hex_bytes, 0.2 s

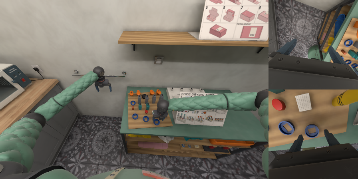R 210 763 402, 0 100 0, 100 0 5, 73. L -285 630 633, 0 100 0, 100 0 0, 110. Base. Camera 1643, 0 70 71, 100 0 0

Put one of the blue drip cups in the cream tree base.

7F97D387E7FA7FE780561800800800800800800000800800800
